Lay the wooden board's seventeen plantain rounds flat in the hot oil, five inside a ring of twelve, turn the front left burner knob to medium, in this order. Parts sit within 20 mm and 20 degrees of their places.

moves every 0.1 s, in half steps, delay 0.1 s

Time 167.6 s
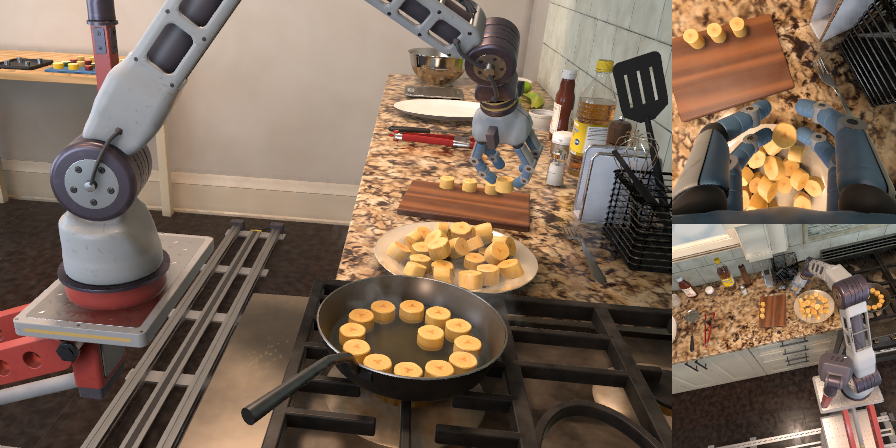C523 R578584508531586540586493449025t518479647i518521646m482522647r482479646e472490479

R449490390497488497500m500495499
R449488390497486497500
R451488390496486495500
R451490390496486495500r500504499
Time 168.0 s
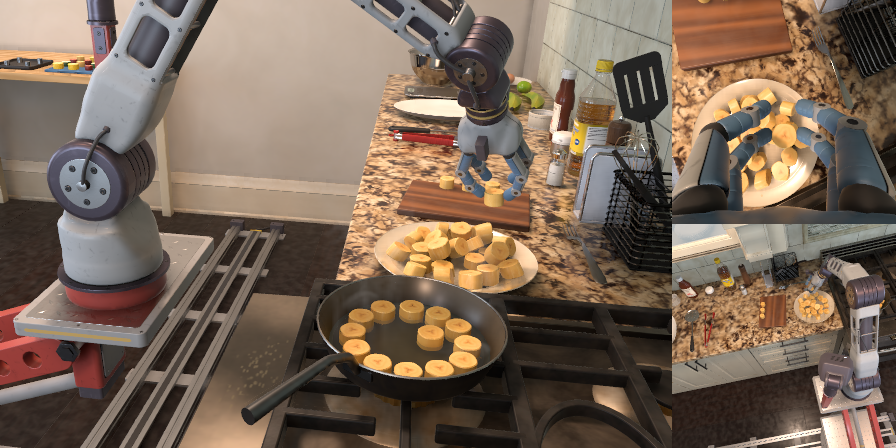C523 R568582486530586541590489457025t518479647i518521646m482521647r482478646e464486470

R449490390497486497500
R449492390497486497500
R451492390499488496500
R451494390499488496500
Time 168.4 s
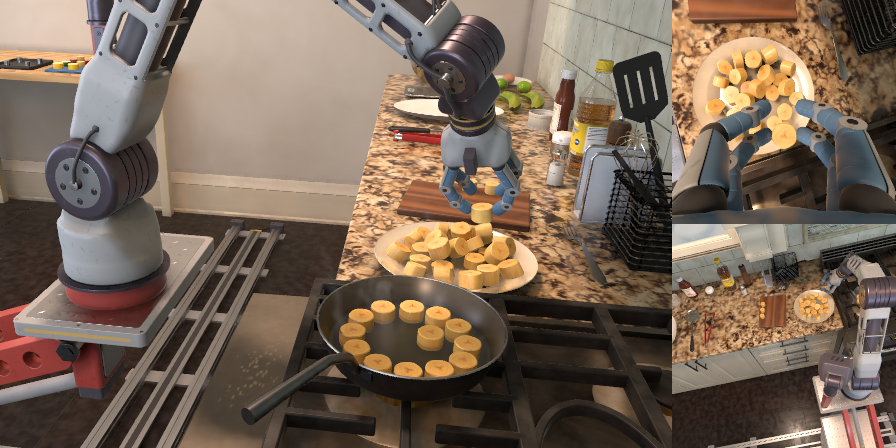C523 R558580464530585543593485466026t518479647i518521646m482521647r482478646e459484463

R451496390499486496500r500505499
R451498390496486495500
R451500390496486495500m500495498
R449500390499488496500
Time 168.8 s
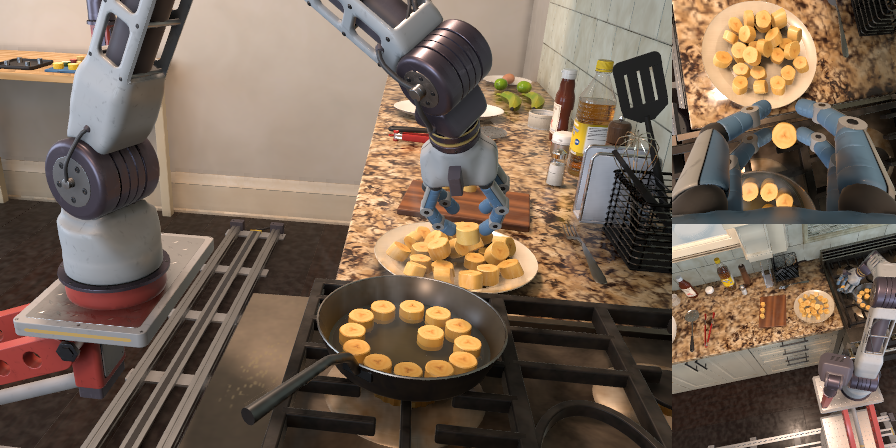C523 R548579441529585544595481475026t518479647i518521646m482521647r482479646e456485454

R449502390499488496500
R451504390499486496500r500505499
R451508392499486496500m500495499
R457518403499490496500r500506499
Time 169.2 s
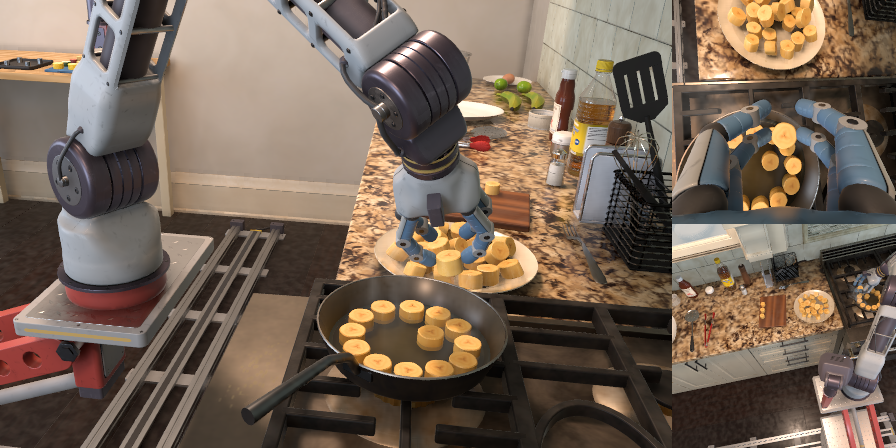C523 R538579419527584547596478484026t518479647i518521646m482521646r482478647e455488443

R462528420499492496500
R475532447
R486528469
R494516489
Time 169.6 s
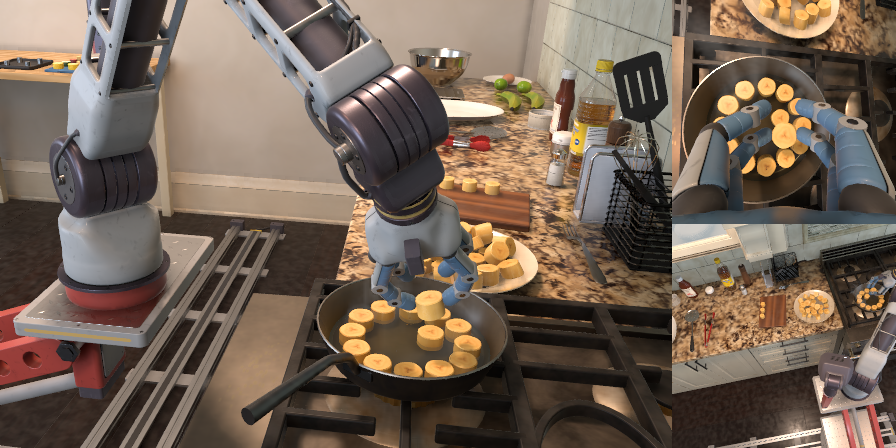C523 R531585404527584548596475489026t518479647i518521646m482521647r482479647e456492435

R499508496
hold
Rm500494499
hold
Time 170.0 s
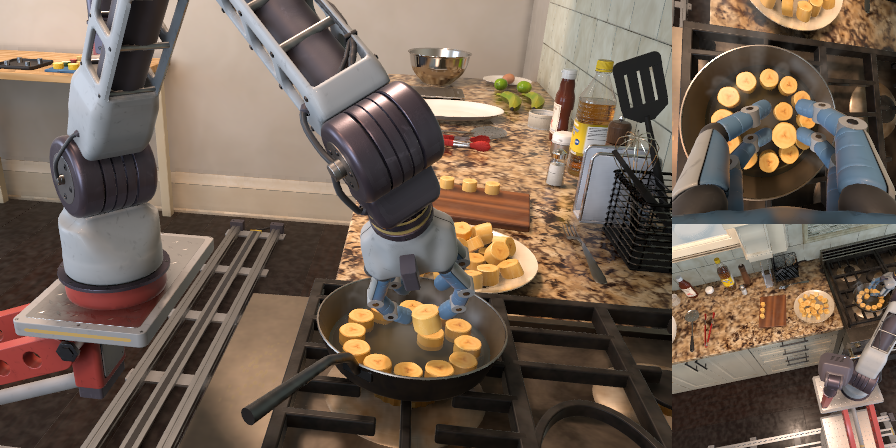C523 R531586403527584547596476489026t518479647i518521646m482521647r482479647e456492435

R500506500499502498500
R500516500499506496500
R497532499498510494500m500494498
R497548499499510492500r500506498
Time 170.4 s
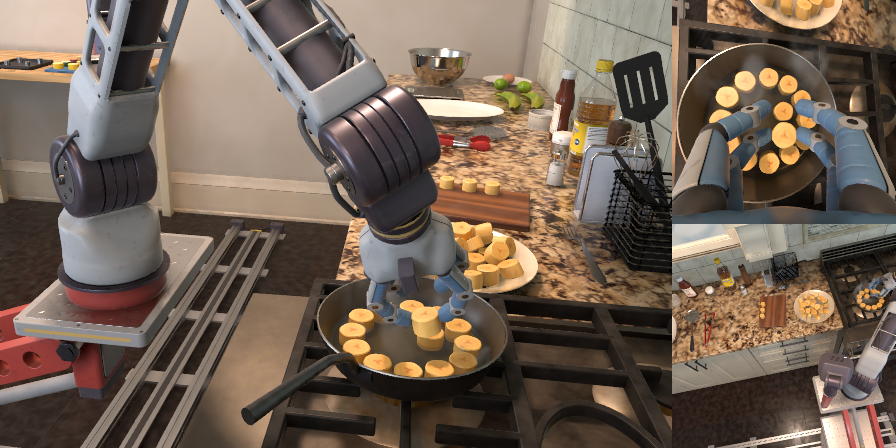C523 R531588403528584547596475487026t518479647i518521646m482521647r482479647e456492435

R497552499500508494500
R500540500
R500522500t500497500i500504500m500498498r500502498
Rt500495500i500506500m500501498r500500498
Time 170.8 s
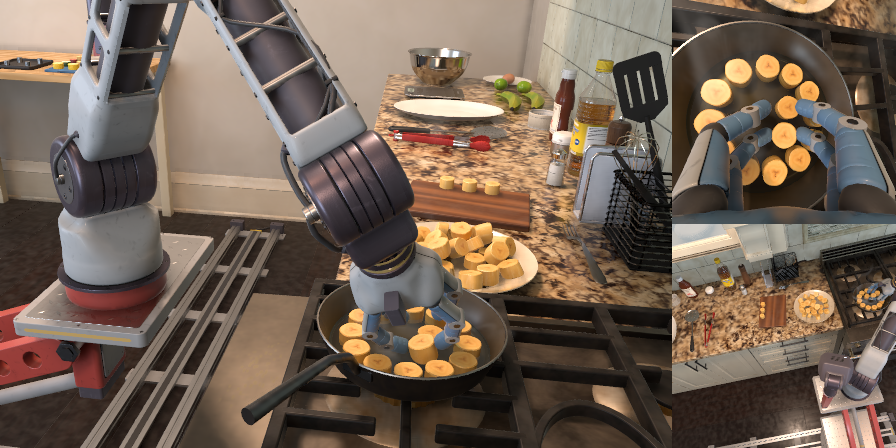C523 R531597403534583545594471482026t518479647i518521646m482521647r482479647e456493433

Rr500498499
Rm500501499r500497500
Rt500499500m500501500r500497500
Rm500502501r500497501
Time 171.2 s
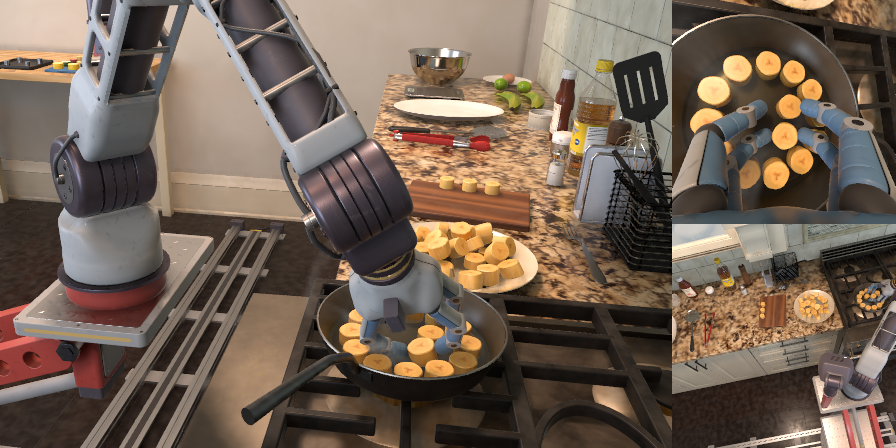C523 R531598403534583545594471482036t518474647i518526646m482523645r482477645e456494432

Rm500502501r500497501
Rm500502501
hold
hold
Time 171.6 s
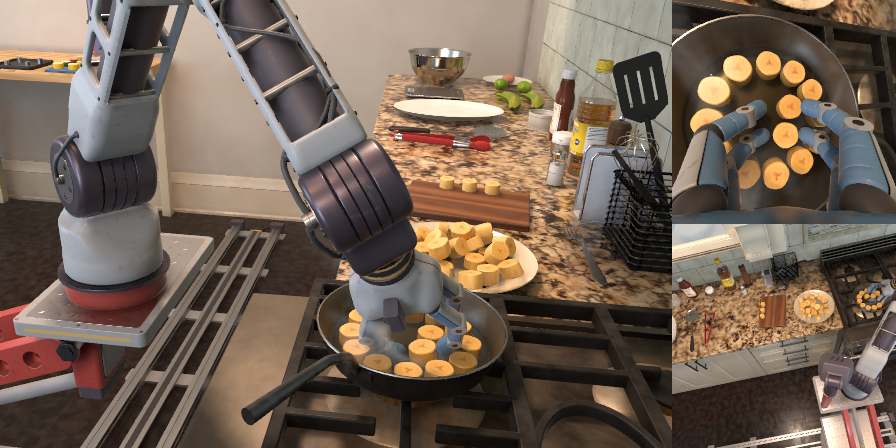C523 R531598403534583545594471482037t518474647i518526646m482525646r482474646e456494432

hold
R500484500
R501462502t500499500i500501500m500502500r500499500
R502428506
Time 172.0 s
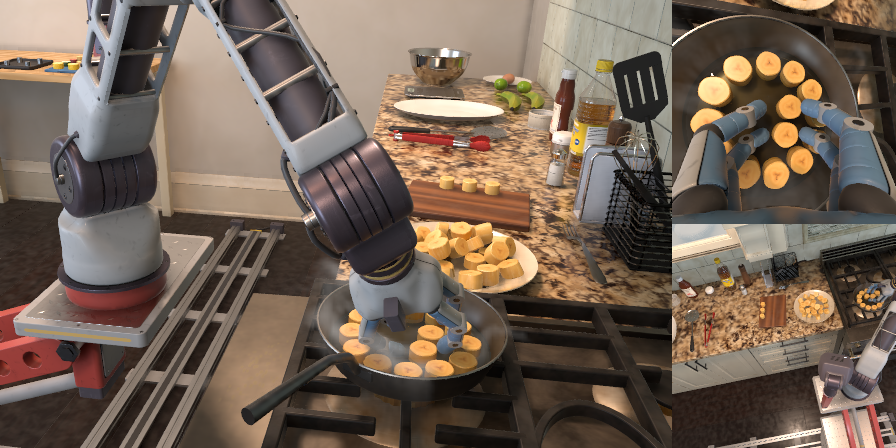C523 R531596403534583545594471482037t518474647i518526646m482526646r482474646e455493434

R504408513500502500500t500499500r500499500
R513412540499508503500t500499500
R522436571501516504500
R531466597502520506500
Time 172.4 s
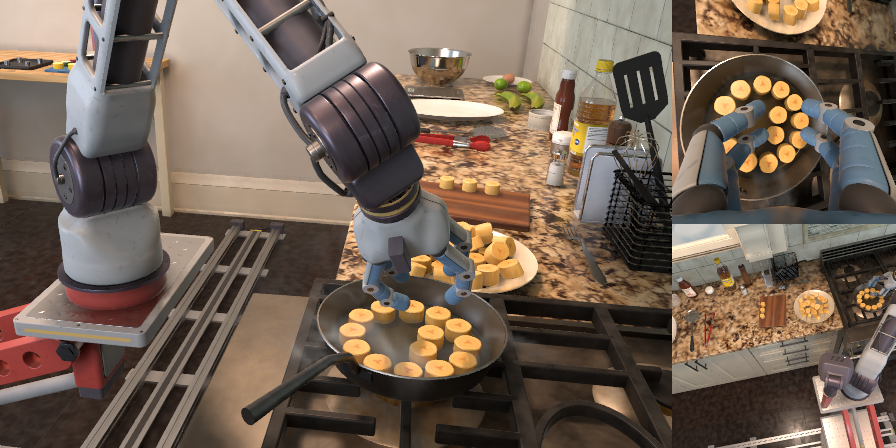C523 R532580408535583543594472479039t518473647i518527646m482527646r482473646e450486444

R532488609502524506500i500501500r500499500
R536502614502526506500
R534502615503526503500
R536504614503524503500
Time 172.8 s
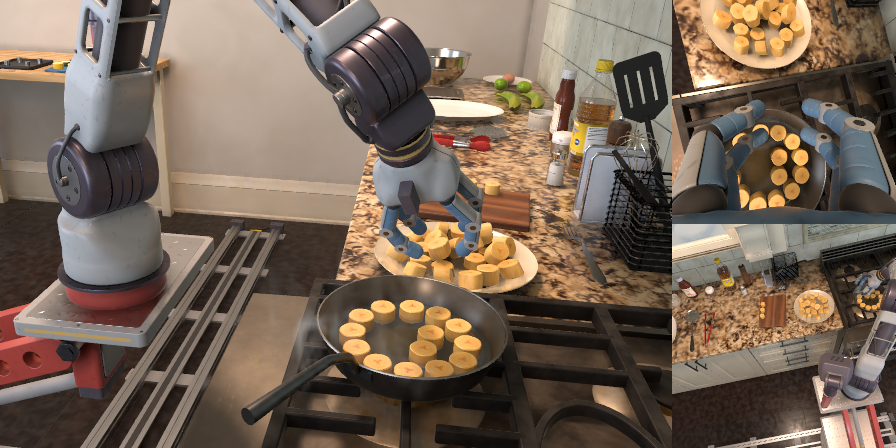C523 R539577430539584538590475463040t518472647i518528646m482528646r482472646e447481457

R535504617502526506500
R534506615502526506500
R534504615504526505500t500499500m500501500
R536506614505526503500
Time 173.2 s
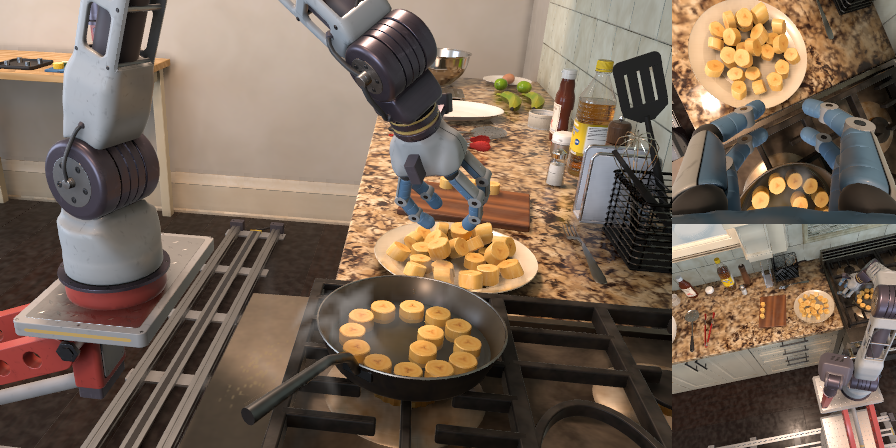C523 R546578454542585532582479447040t518472647i518528646m482528646r482472646e444478467

R536508614503526503500
R536510614503528503500
R536510614506528505500
R534510615506528505500
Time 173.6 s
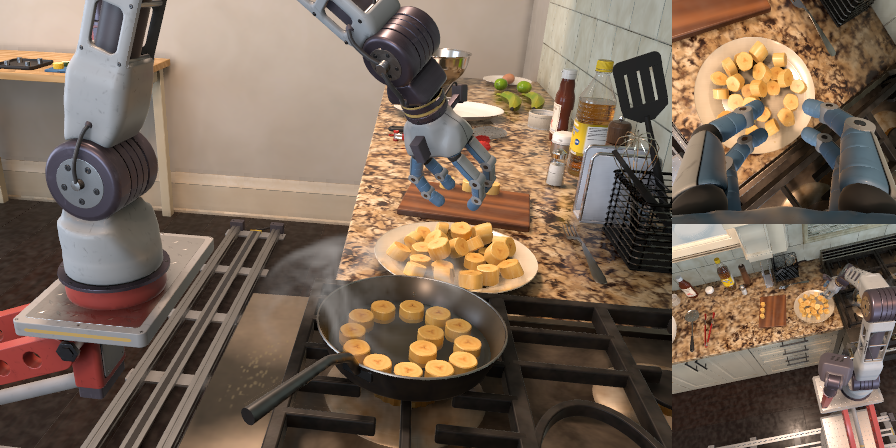C523 R553580474545586526573482434041t518471647i518528646m482528646r482472646e445478473

R536512614505528503500
R535512617505528503500
R537512616507528502500
R536510614507528502500
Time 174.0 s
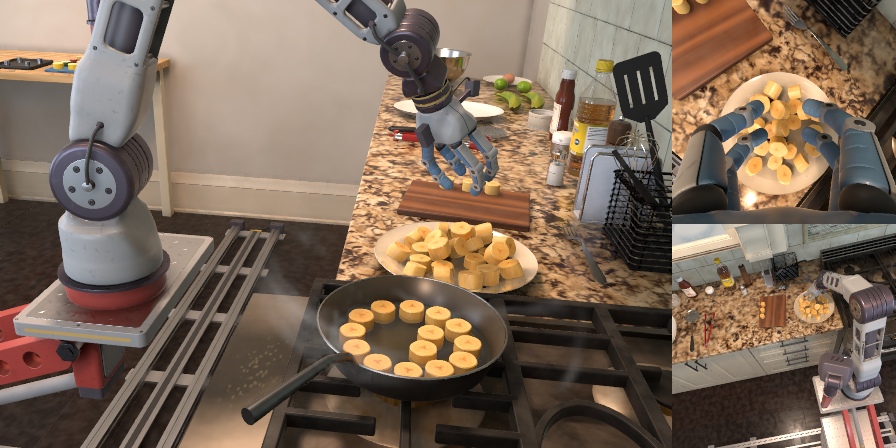C523 R560582497547586520559487420041t518471647i518528646m482528646r482472646e450479480

R536512614507528502500
R534512615507528502500
R535514617507528502500
R534512615507528502500
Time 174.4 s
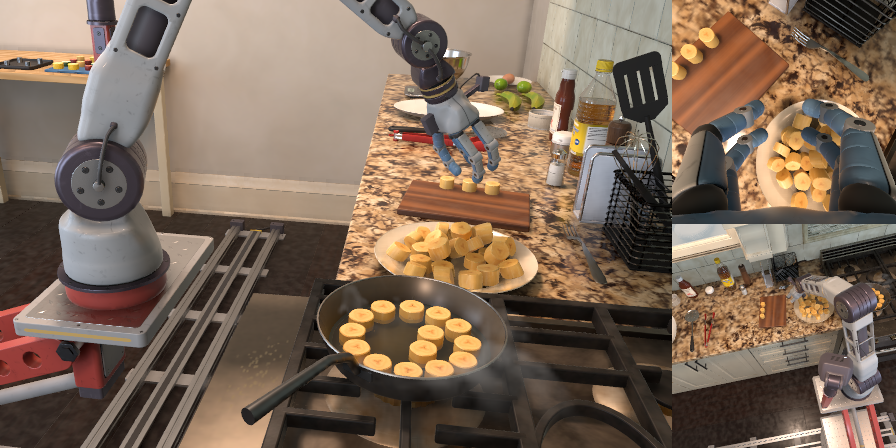C523 R568585523549586514540492409041t518471647i518528646m482528646r482472646e460485493

R534512615507528502500
R534514615507530502500
R534516615506528500500
R534524613506526500500
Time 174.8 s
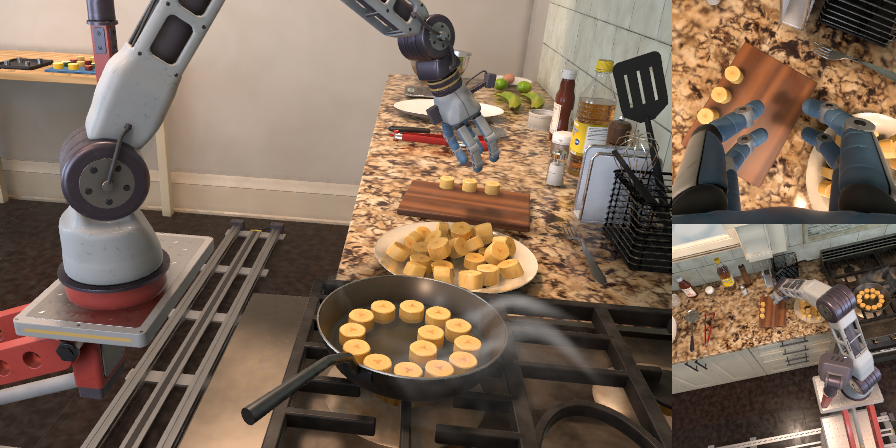C523 R574587544549587508524496403041t518471647i518528646m482528646r482472646e467490503

R532530609506522500500
R529540600504516501500
R524540583502510499500
R516536558
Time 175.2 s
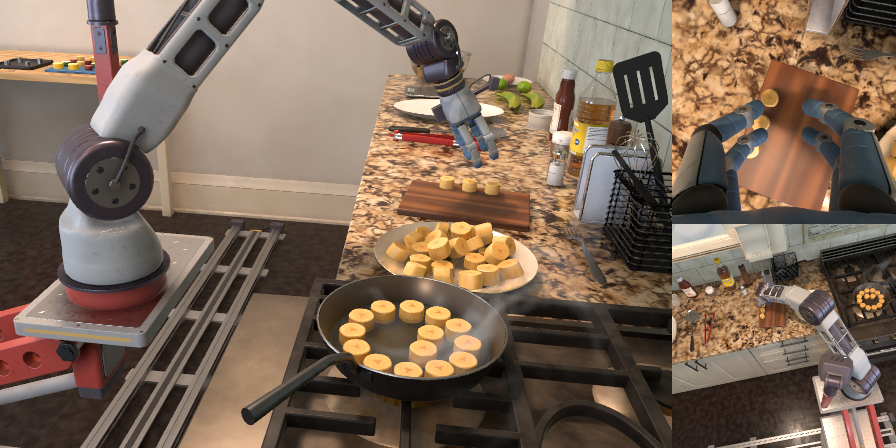C523 R580594568549587503508499400041t518471647i518528646m482528646r482472646e478504519

R509524535501502497500
R505512515
hold
hold
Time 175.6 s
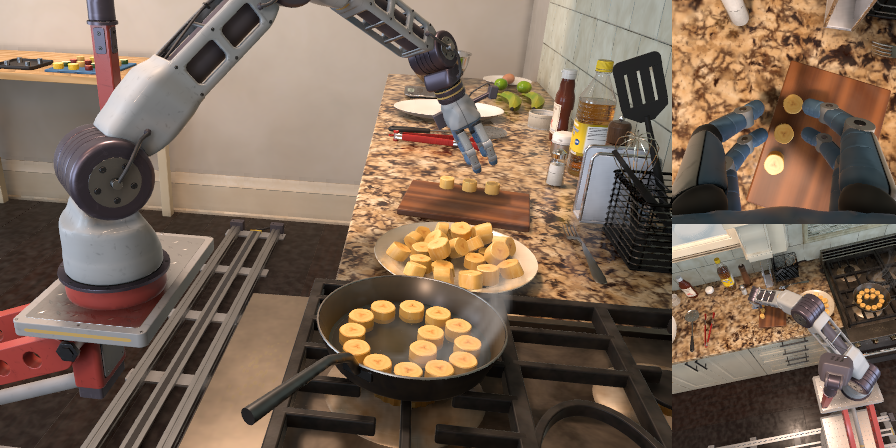C523 R582598574550586503506500400041t518471647i518528646m482528646r482472646e480508523

hold
R499510498
R497522499
R498538501
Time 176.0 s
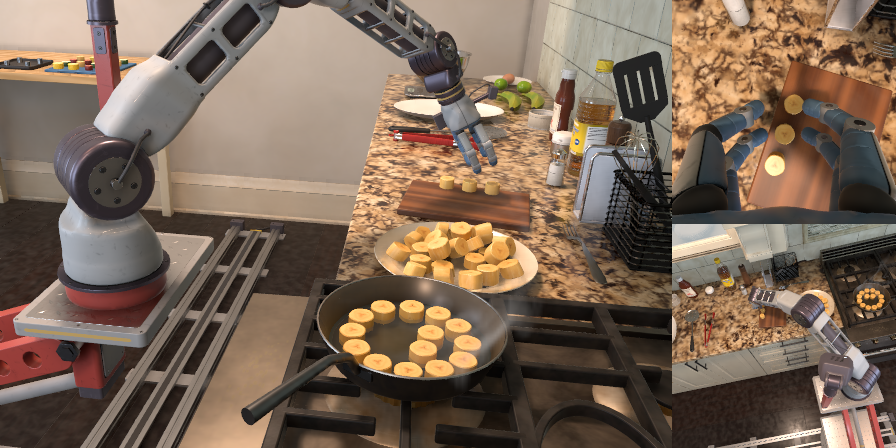C523 R582598574550586503506500400041t518471647i518528646m482528646r482472646e480508523

R498544501t500502500i500499500m500499500r500501500
R498540501t500505500i500495500m500495500r500504500
R498526501t500505500
R498512501t500505500i500495500m500495500r500504500
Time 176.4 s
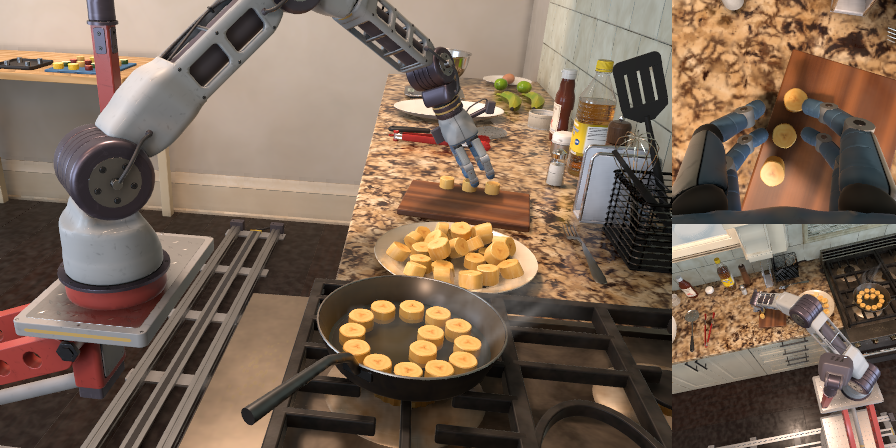C523 R582607574550586503506500400035t518475647i518526646m482526646r482474646e482510524

Rt500501500i500499500m500499500r500501500
Rt500506498i500492498m500492498r500508498
R500496500t500501500i500499500m500499500r500501500
R500482500t500501500i500499500m500499500r500501500
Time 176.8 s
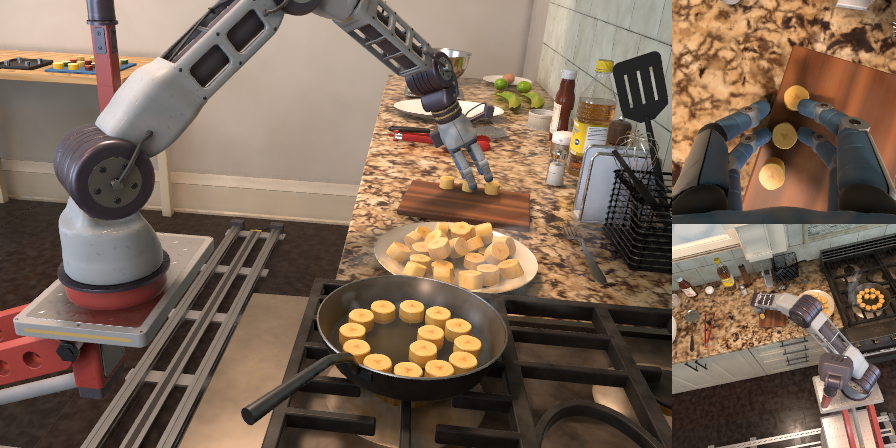C523 R582608574550586503506500400024t518480646i518520646m482522646r482478646e482511524

R500464500t500504499i500494498m500492498r500508498
R500454500t500510497i500486495m500485495r500515495
R500456500t500508497i500488496m500486495
R500472500t500495502i500507503m500500501r500500501
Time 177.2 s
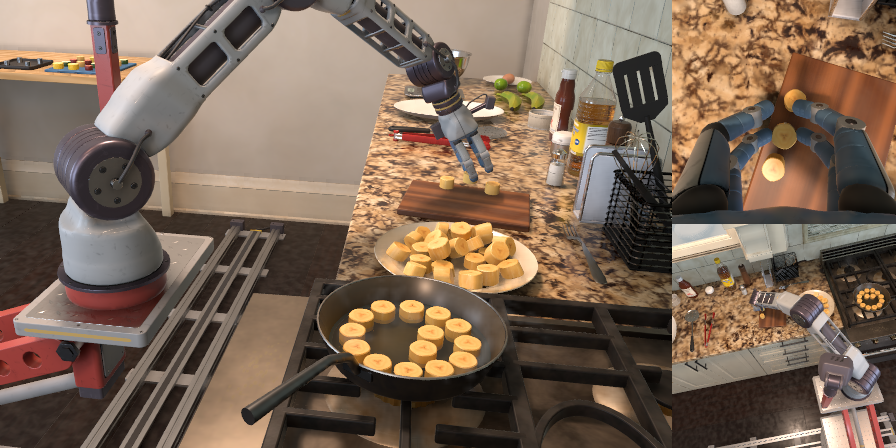C523 R582601574550586503506500400009t518486644i518511643m482521646r482479646e480508523

hold
R502498499
Rm500499500
Rr500502500
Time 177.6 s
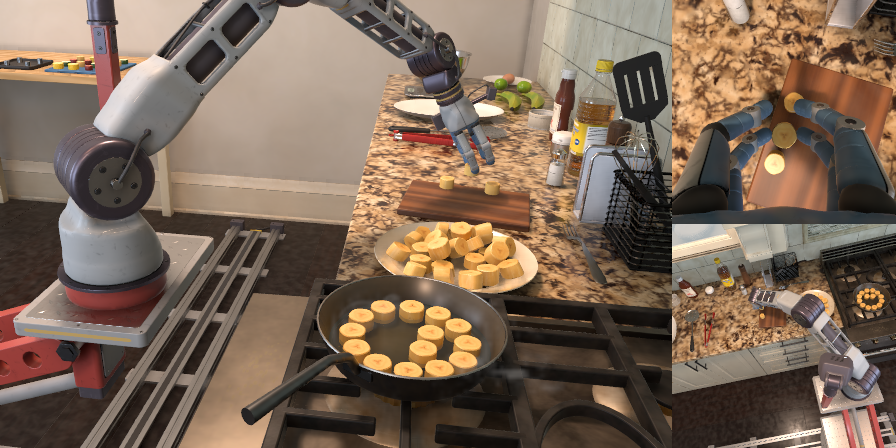C523 R582598574550586503506500400025t518480647i518520647m482522647r482477647e479507523

hold
R498494494r500503500
R495482483m500498499r500503499
R487466460
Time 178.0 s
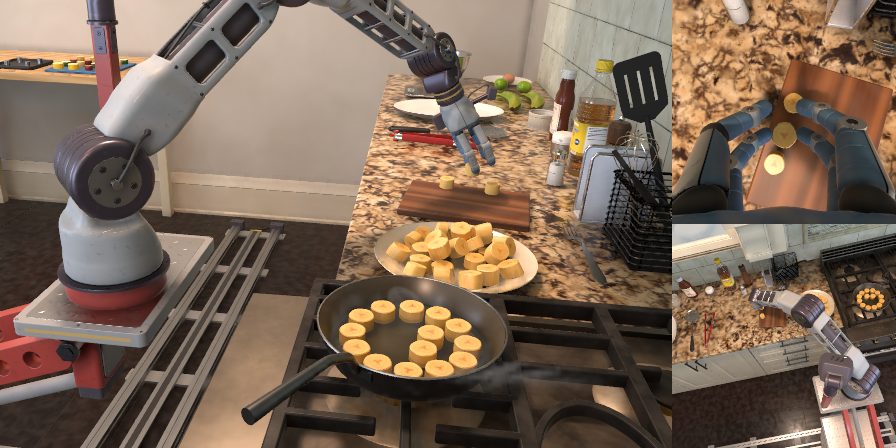C523 R582598574550586503506500400026t518479647i518521647m482522647r482478647e478506522

R477454434498498501500
R469452409m500497499
R465462396496496501500
R465474389496496501500r500503499
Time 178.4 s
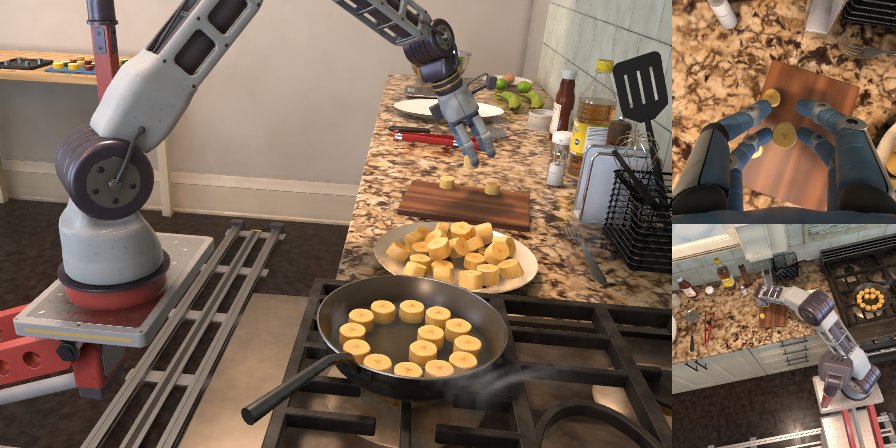C523 R578590562550586503507499400026t518479647i518521647m482522647r482478647e473498514

R463482388494496502500
R462488386494496500500
R462490386494494500500m500496499
R462490386496494499500
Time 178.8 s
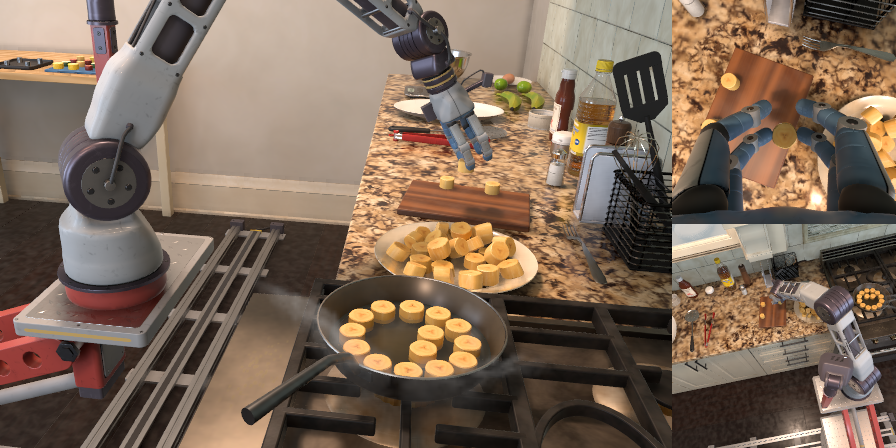C523 R570586536551586502511495401026t518479647i518521647m482522647r482479647e461486499

R463490388496496501500
R463490388494496500500
R463488388494496500500
R460488387494494500500
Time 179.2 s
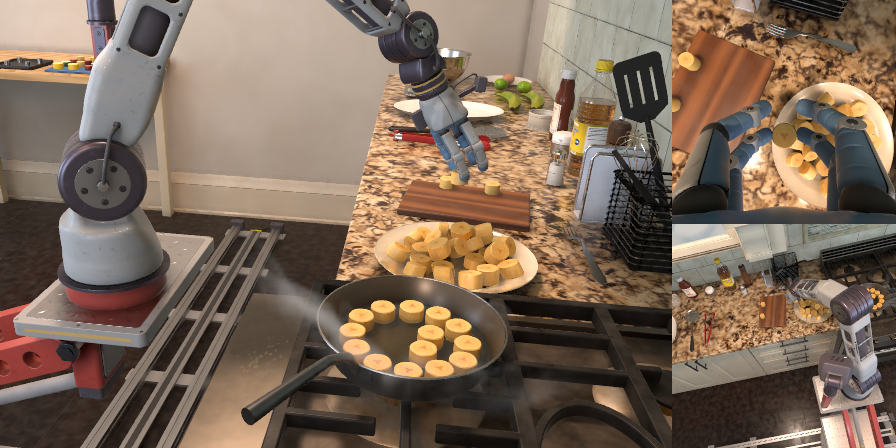C523 R563584516551586501514493401026t518479647i518521647m482522647r482478647e454482491

R462490386494494500500r500504499
R462490386494496500500m500495500
R463490388496496499500
R462490386496496499500m500495499
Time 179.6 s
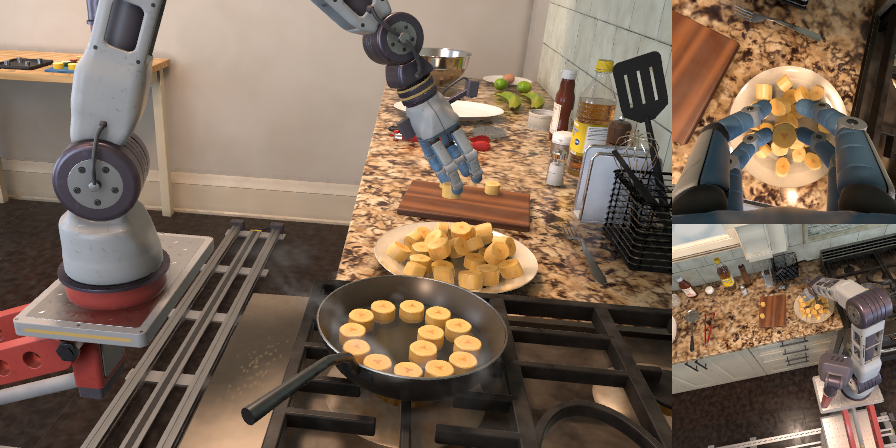C523 R556582493551586500518489402026t518479647i518521647m482522647r482478647e444478483

R462492386494496500500
R462492386494494500500r500504498
R463492388494494500500
R462494386494494500500
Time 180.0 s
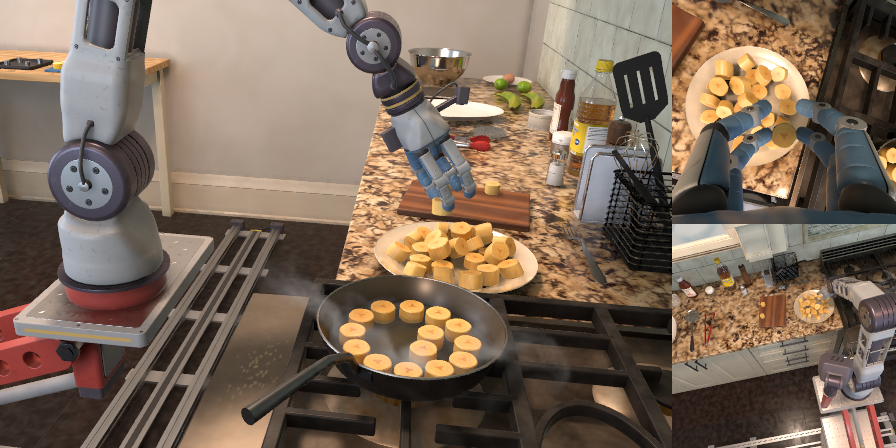C523 R548580470552585499521486403026t518479647i518521647m482521647r482478647e436476477

R462496386494496500500m500496498r500505499
R461498384494496500500
R462500386494494500500
R462500386494494500500
